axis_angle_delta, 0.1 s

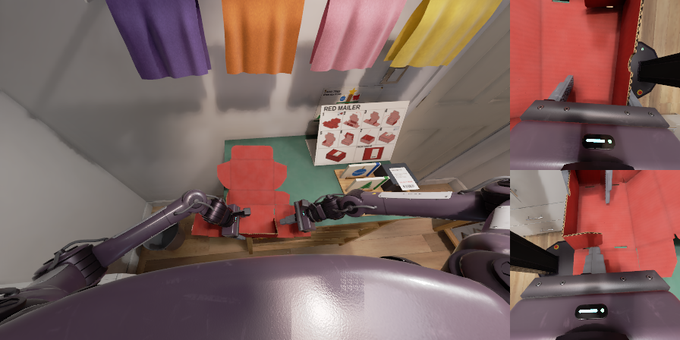R 324 -141 891, 3 73 -68, 100 -5 0, 0. L 328 28 861, -1 -38 -92, -100 9 -3, 81. Base. Head -5 56. Camera 122 -7 1587, 56 -5 -83, -9 -100 0

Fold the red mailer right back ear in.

right position: 3.3 -3.9 0.2; rotation: 0.24 -0.03 -0.97 6.6
left position: -0.1 0.0 -0.7; rotation: 0.17 0.99 -0.04 1.5; gripper: 8.0
base: 0.0 0.0 0.0
